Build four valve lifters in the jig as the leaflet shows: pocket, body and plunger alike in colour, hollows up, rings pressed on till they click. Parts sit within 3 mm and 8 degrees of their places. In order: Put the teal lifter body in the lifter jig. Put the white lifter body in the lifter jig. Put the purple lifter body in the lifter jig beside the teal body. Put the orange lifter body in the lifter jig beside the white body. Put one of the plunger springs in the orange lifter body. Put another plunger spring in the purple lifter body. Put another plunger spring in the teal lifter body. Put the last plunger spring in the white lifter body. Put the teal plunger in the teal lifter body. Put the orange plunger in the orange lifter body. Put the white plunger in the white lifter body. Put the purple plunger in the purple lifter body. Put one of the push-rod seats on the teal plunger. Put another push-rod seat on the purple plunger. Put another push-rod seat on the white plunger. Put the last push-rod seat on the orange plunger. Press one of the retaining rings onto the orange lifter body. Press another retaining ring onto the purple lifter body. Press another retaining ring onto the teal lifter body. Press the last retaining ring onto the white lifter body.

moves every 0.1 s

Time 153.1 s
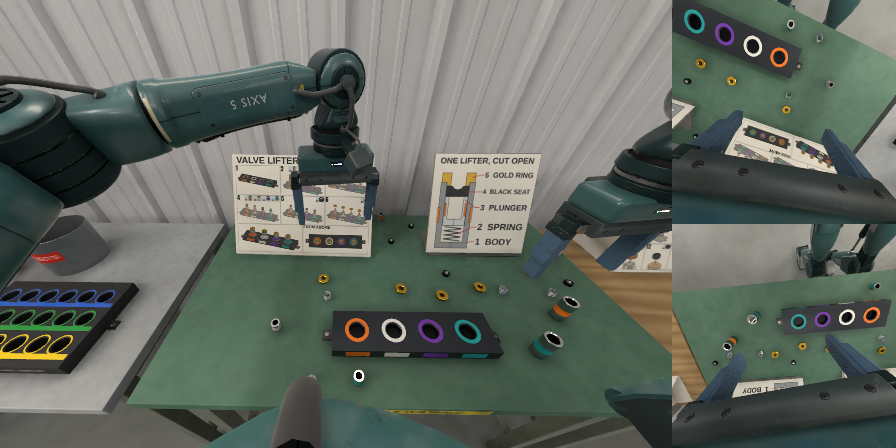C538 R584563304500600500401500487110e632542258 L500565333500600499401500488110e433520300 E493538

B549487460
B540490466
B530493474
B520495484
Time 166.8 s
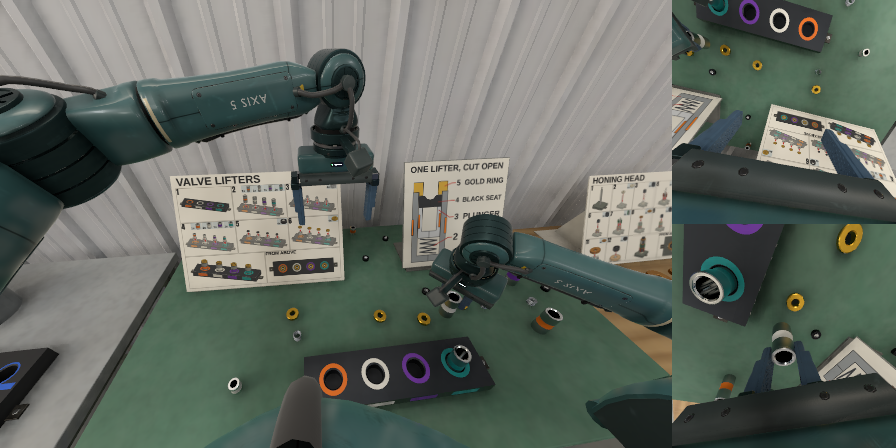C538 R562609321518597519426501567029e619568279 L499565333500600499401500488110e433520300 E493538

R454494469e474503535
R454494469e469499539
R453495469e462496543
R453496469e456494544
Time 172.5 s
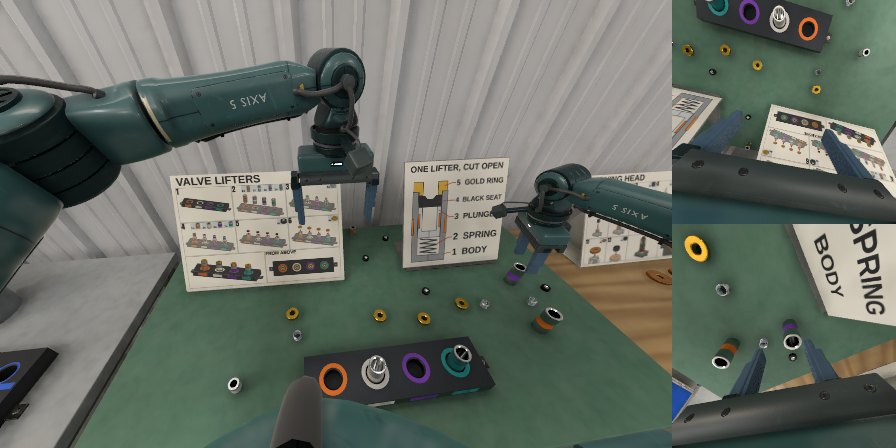C538 R620605347516599496520501598053e625544277 L499565333500600500401500488110e433520300 E493538

R510500506
hold
hold
hold
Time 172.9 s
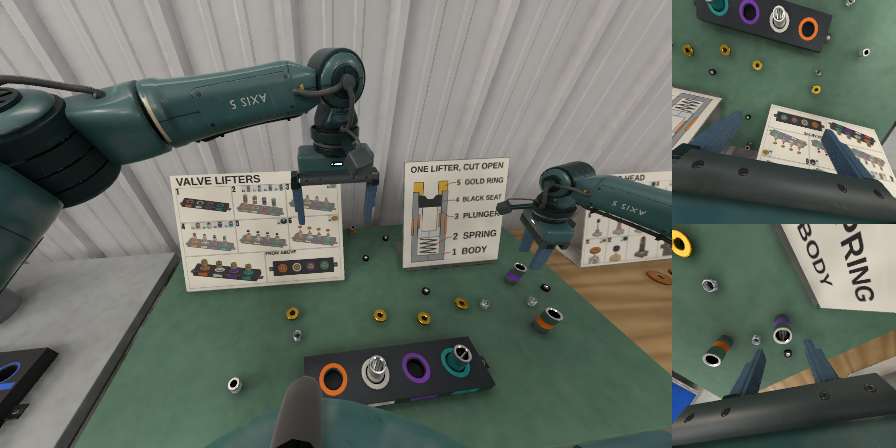C538 R622605349516599495522501597053e625544278 L499565333500600500401500488110e433520300 E493538

R500510500
R500520500500500500494e499501503
R500524500
R499521501500500500489
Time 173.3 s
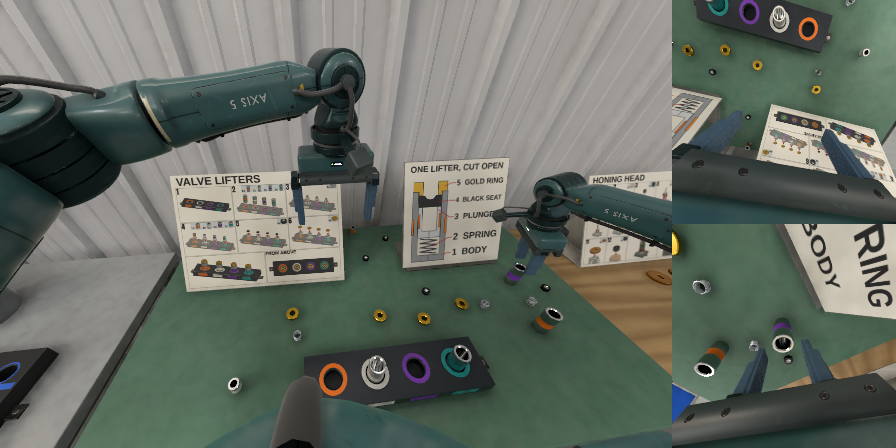C538 R622612349517598495522501597047e624545278 L500565333500600500401500488110e433520300 E493538

R499516500
R500510500
R500505500
hold
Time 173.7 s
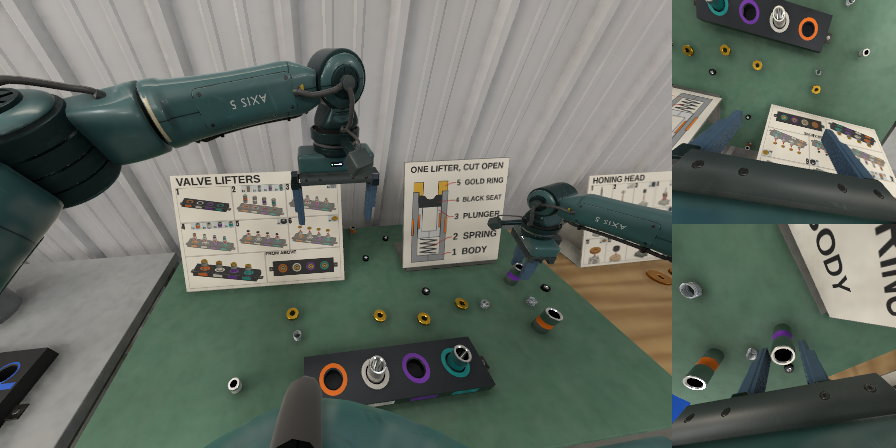C538 R622617349517598495522501597039e624546279 L500565333500600500401500488110e433520300 E493538

hold
R500500500500500500460
hold
hold
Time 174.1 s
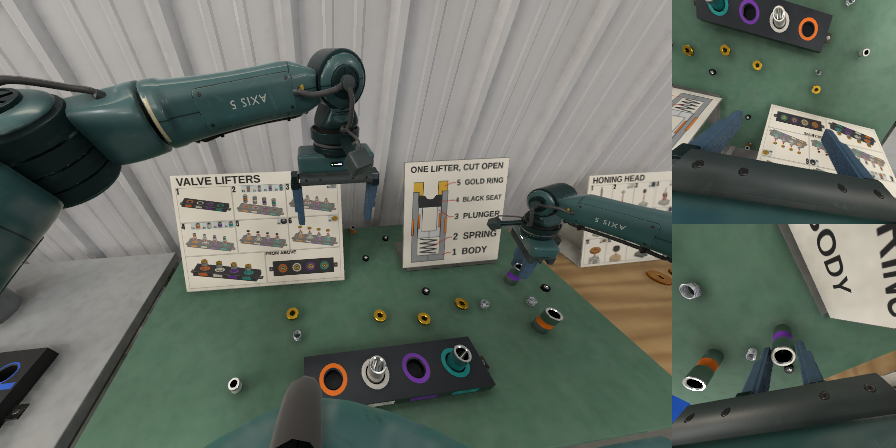C538 R622617349517598495522501597030e624546279 L499565333500600500401500488110e433520300 E493538

hold
hold
hold
R496492497
R490484493
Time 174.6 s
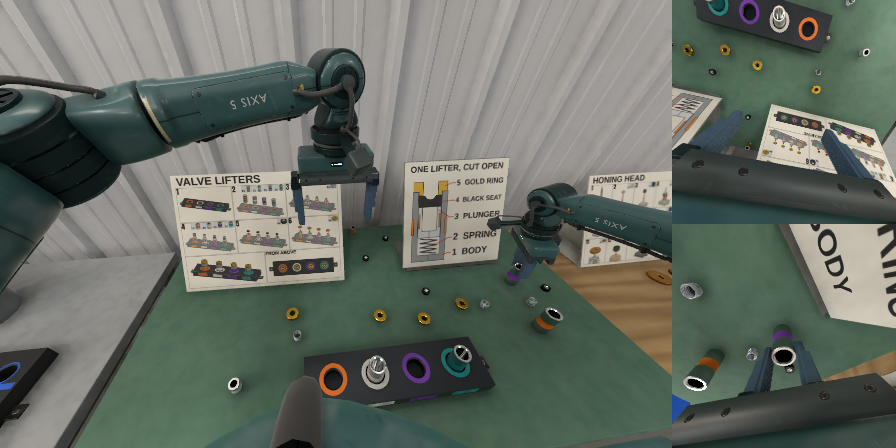C538 R622616349517598495522501597030e624546279 L499565333500600499401500488110e433520300 E493538

R478482486501501500500
R467486478501502500500
R459491472500503500500
R456494470500503500500
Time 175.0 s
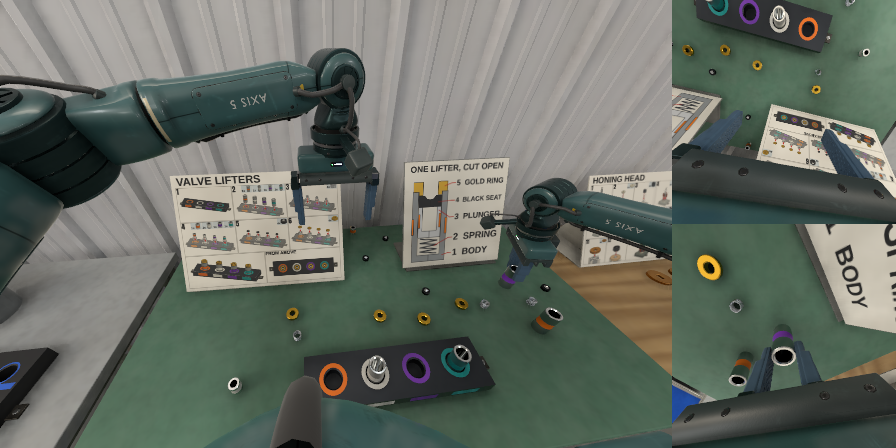C538 R609611340517598496525499597030e627545273 L499565333500600499401500488110e433520300 E493538

R456496469499503500500
R456496468499503500500
R455497468499503500500
R454497470500503501500
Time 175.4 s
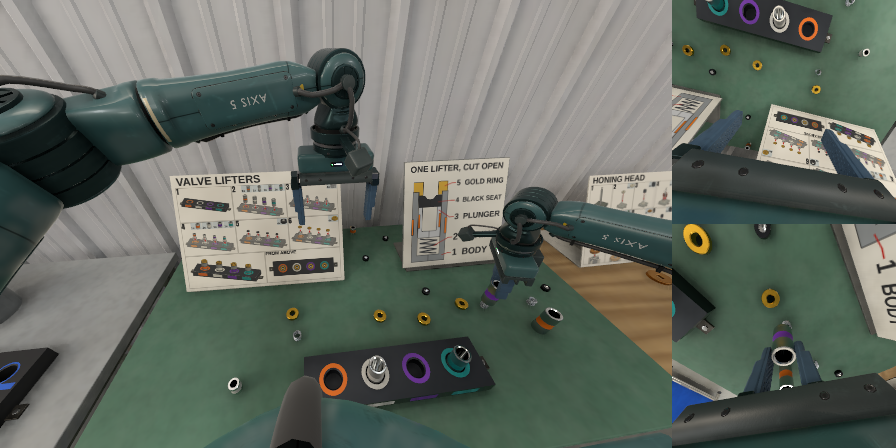C538 R591609327518598495529499596030e628545272 L499565333500600499401500488110e433520300 E493538

R453497472500503501500e495498512
R452496473500503501500e492496518
R452495473499503500500
R453495473499503500500
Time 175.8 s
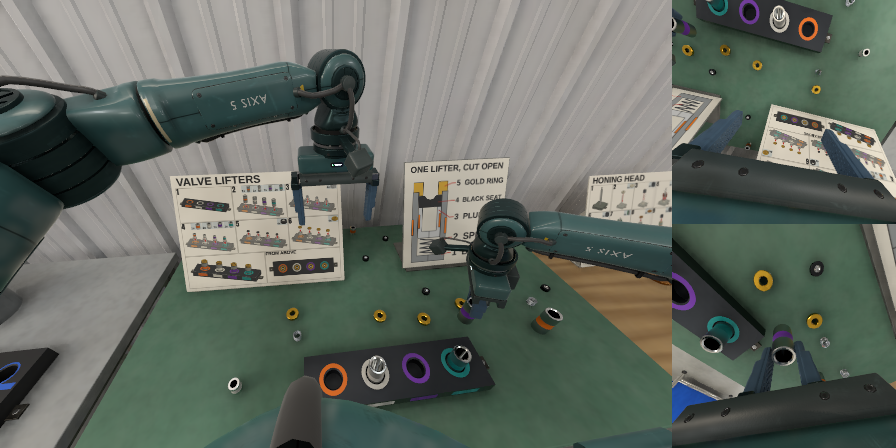C538 R571608316517598495533499594030e624544279 L499565333500600499401500488110e433520300 E493538

R453496473
R454497471500502501500
R456497469500503500500
R459497468499503500500
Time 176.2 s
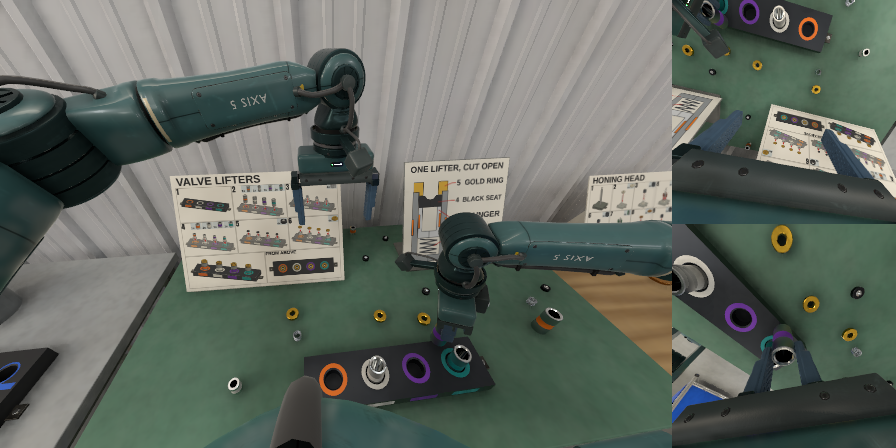C538 R551606304518598495536498593030e615545292 L499565333500600500401500488110e433520300 E493538

R465497471499503500500
R474498477
R486499487e488499512
Re495497504
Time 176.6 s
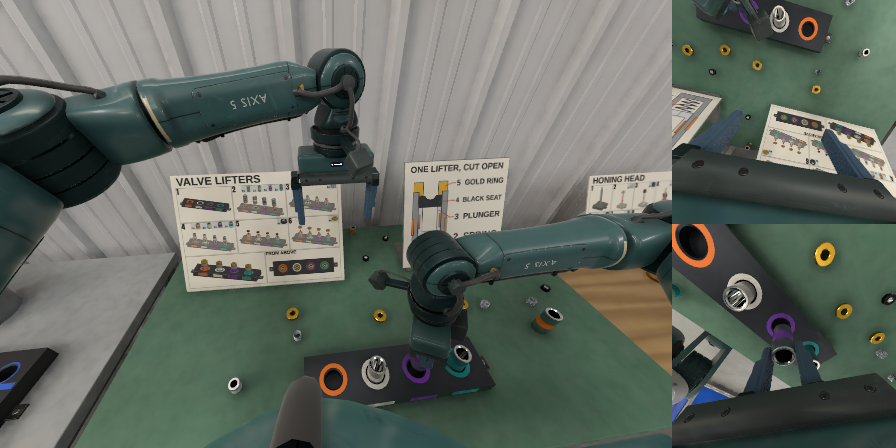C538 R540606294518598495538498592030e605547301 L500565333500600500401500488110e433520300 E493538

R500499500
hold
R500500500
R500503500
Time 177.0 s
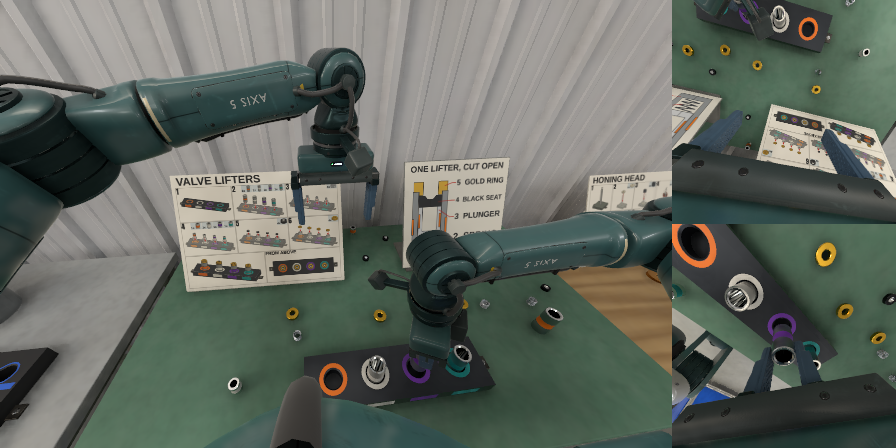C538 R540606294518598495538498592030e605546301 L499565333500600500401500488110e433520300 E493538

R500507500
R500508500
R500508500
R500508500
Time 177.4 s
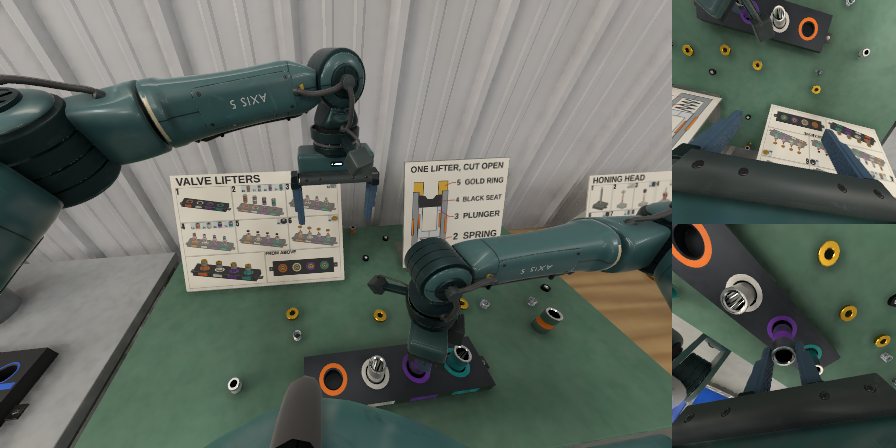C538 R540609294518598495538498592030e605548301 L499565333500600500401500488110e433520300 E493538

R500508500
R500508500
R500509500
R500508500
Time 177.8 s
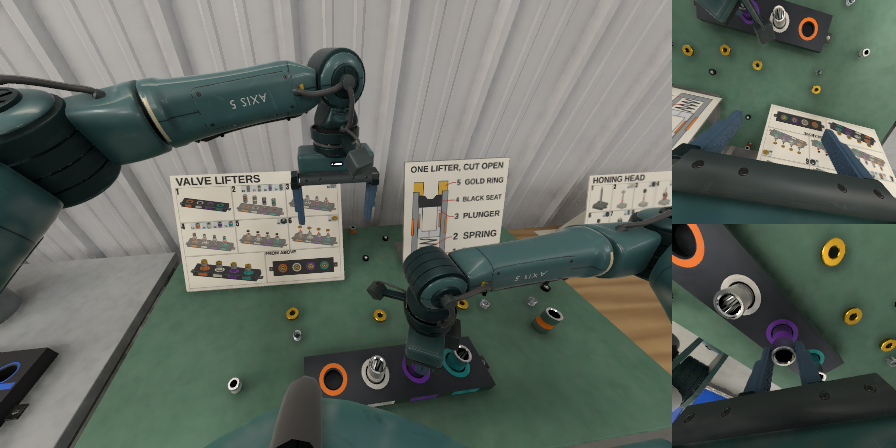C538 R540613294518598495538498592030e605550301 L499565333500600500401500488110e433520300 E493538

R500507500
R500505500
R500503500
hold
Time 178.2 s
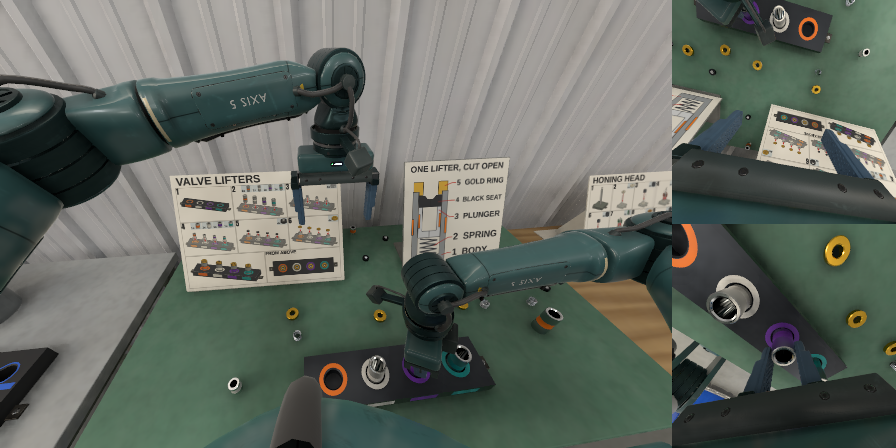C538 R540615294518598495538498592030e605551301 L499565333500600500401500488110e433520300 E493538

hold
hold
R500500500500500500514
R500500500500500500511
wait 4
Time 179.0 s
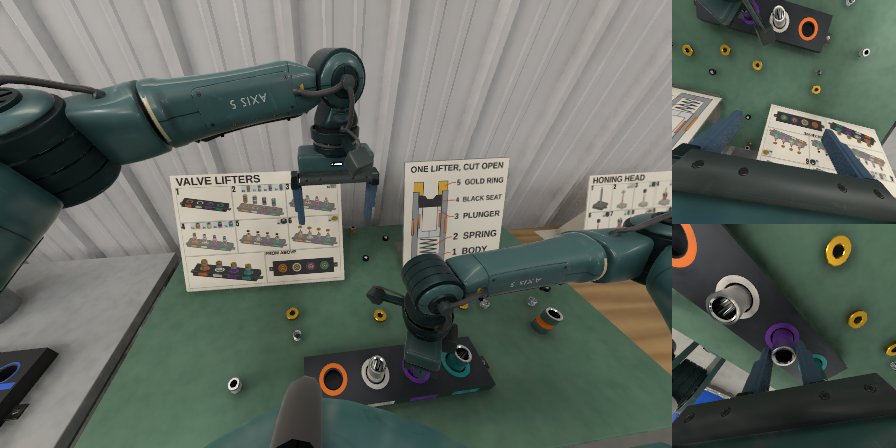C538 R540616294518598495538498592037e605551301 L499565333500600500401500488110e433520300 E493538

hold
hold
R500493500
R501482500
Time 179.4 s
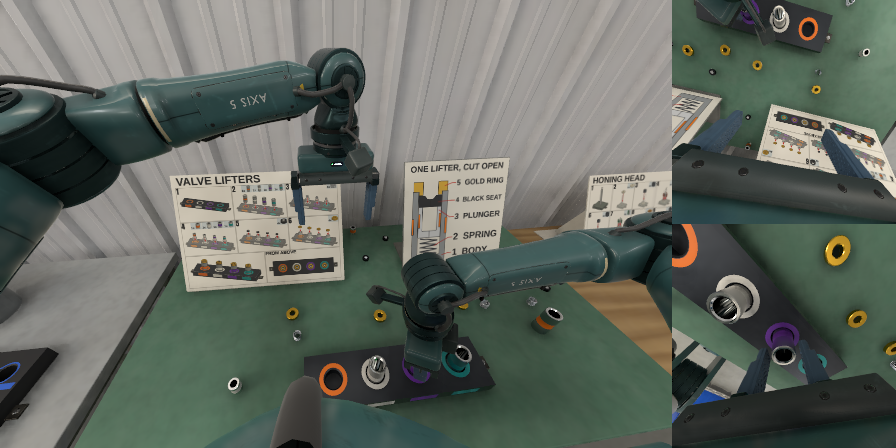C538 R540614294518598495538498592041e605551301 L499565333500600500401500488110e433520300 E493538

R508478502
R519485505500499501500
R532493510501498502512
R543498513501497503500
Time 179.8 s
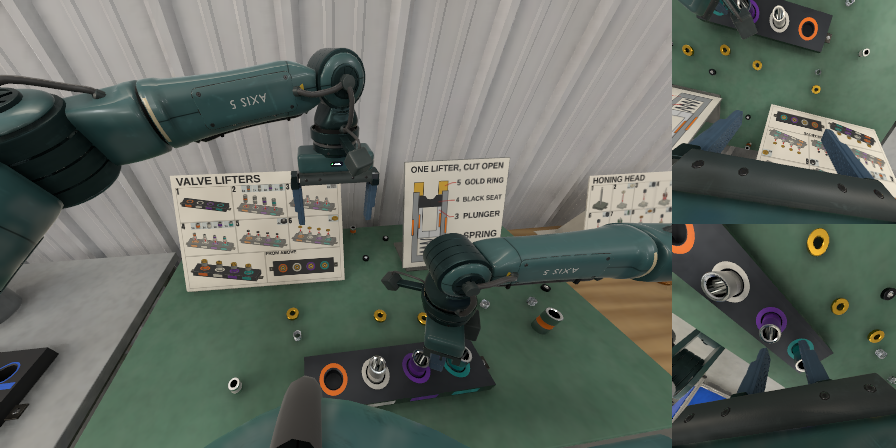C538 R546608296516598495537499593041e614547293 L500565333500600500401500488110e433520300 E493538

R549499515501497503500
R551500515501497503500
R551500515502496503500
R551499515502496503500
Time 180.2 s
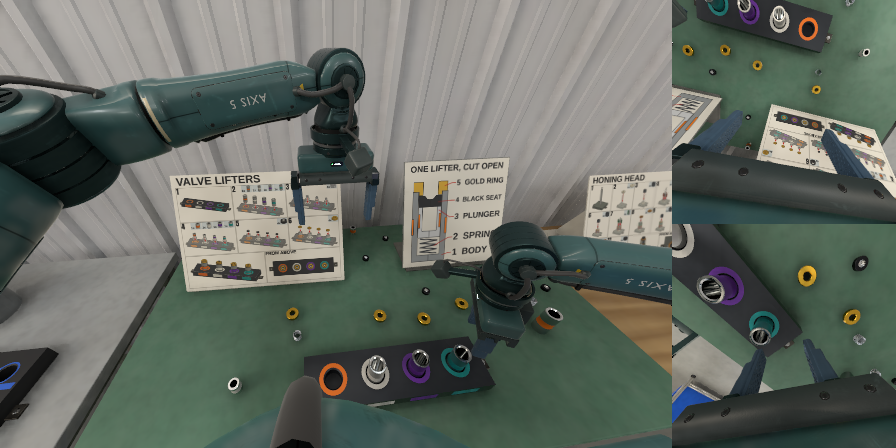C538 R569608302511599497533500594053e629545269 L499565333500600500401500488110e433520300 E493538

R551498515501497502500
R551498515501497502500
R551499515501496503500
R551499515501496503500
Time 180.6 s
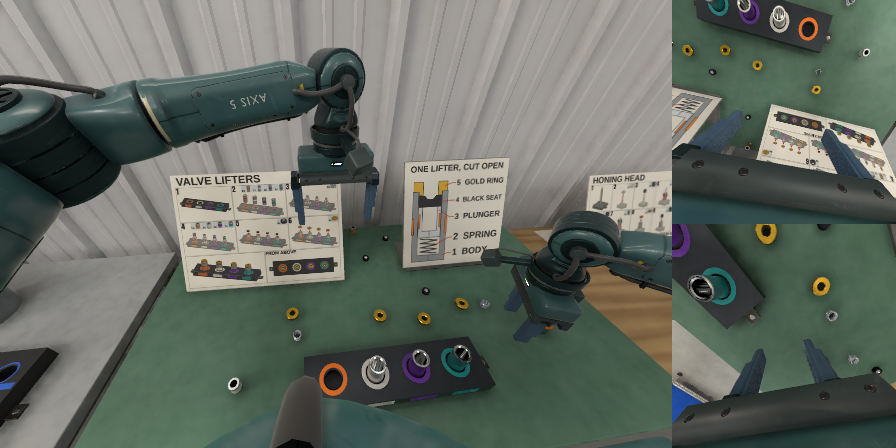C538 R588607308507600498529500596053e634543251 L499565333500600499401500488110e433520300 E493538

R551498515501497502500
R551497515501497502500e501502485 Le500500500
R546498513501497503500
R538498511501497502500
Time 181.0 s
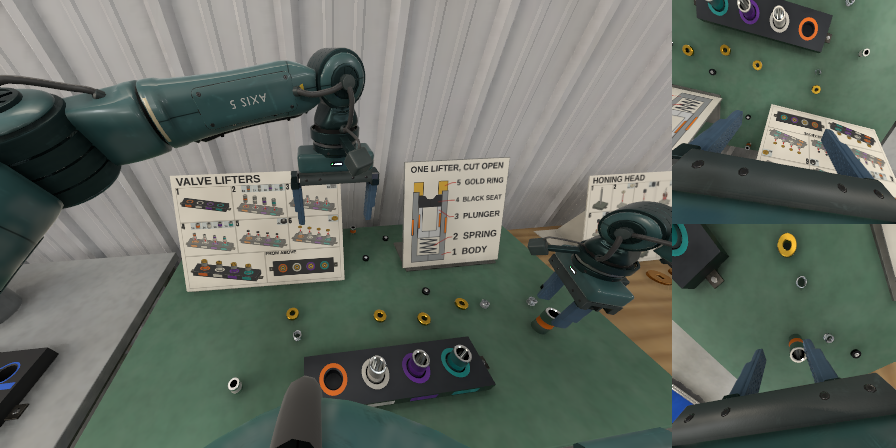C538 R612606314501600499524500597053e634543244 L499565333500600500401500488110e433520300 E493538

R525499507500498501500
R511499504
hold
R500500500
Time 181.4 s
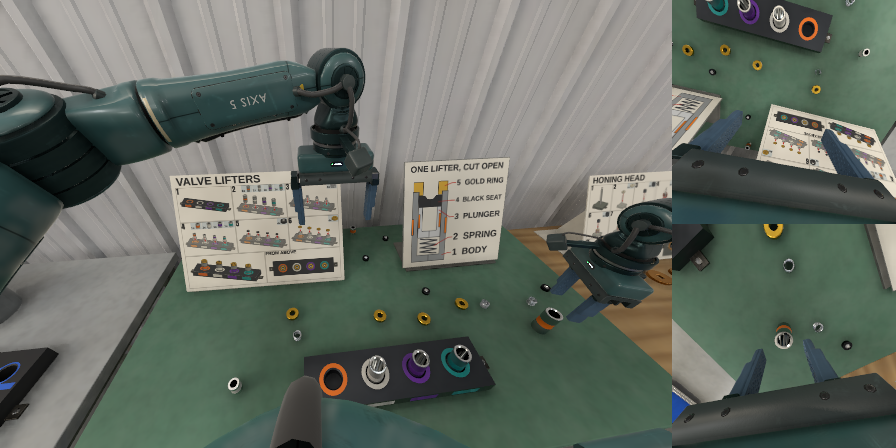C538 R618606316499600499522501598053e634543244 L499565333500600500401500488110e433520300 E493538

hold
hold
R499511500
R499521500500500500494
R500525500
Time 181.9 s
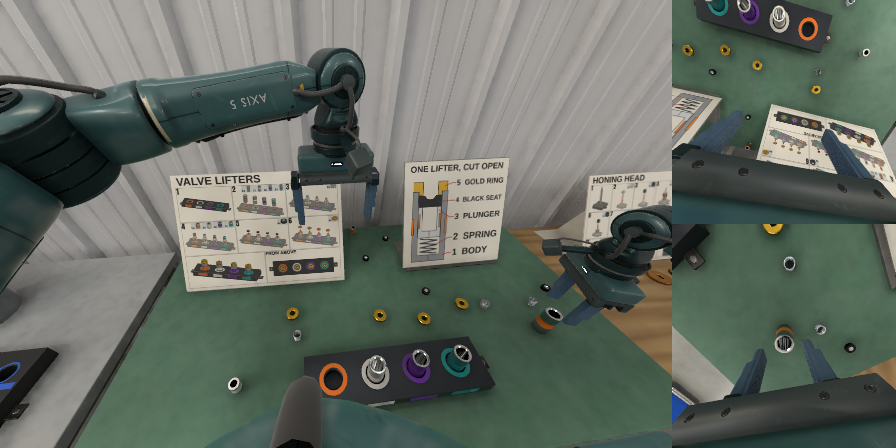C538 R618610316500600499522501598047e634543244 L500565333500600500401500488110e433520300 E493538

R500522500500500500493
R500516500
R500510500
R500505500
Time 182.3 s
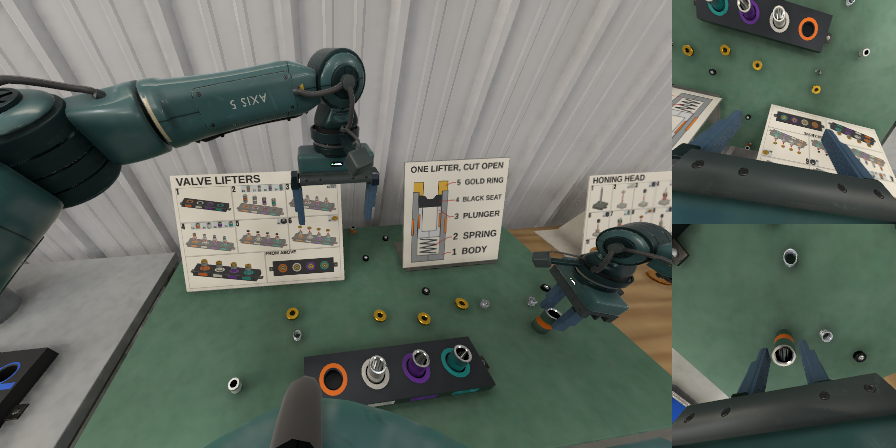C538 R618617316500600499522501598040e634543246 L500565333500600500401500488110e433520300 E493538

hold
hold
R500500500500500500460
hold
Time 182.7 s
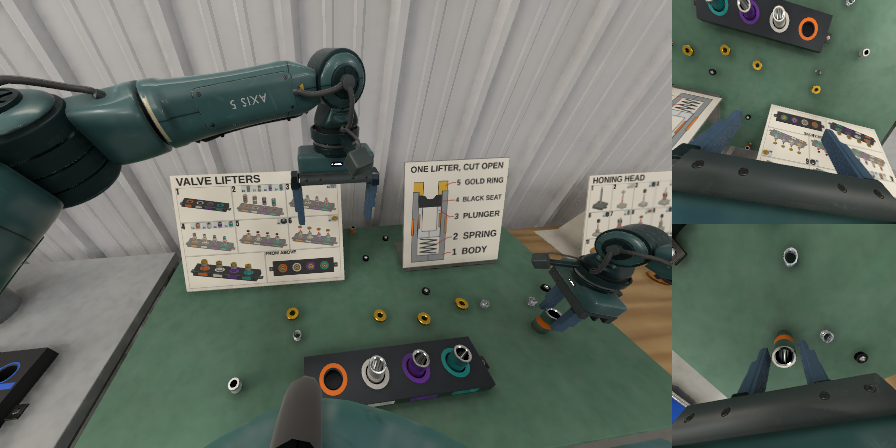C538 R618618316500600499522501598035e634543246 L500565333500600500401500488110e433520300 E493538

hold
hold
hold
hold
R495491499
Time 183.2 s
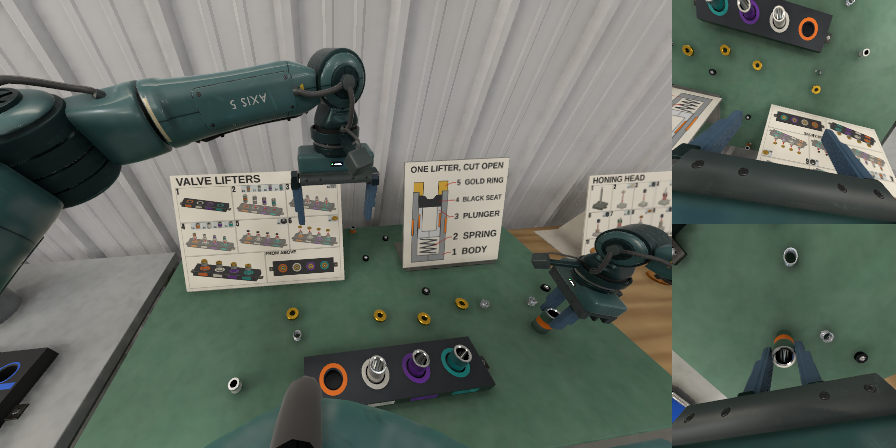C538 R618618316500600499522501598030e634543246 L499565333500600500401500488110e433520300 E493538

R487483498
R472482496501499500500
R459485493
R450488492500499500500
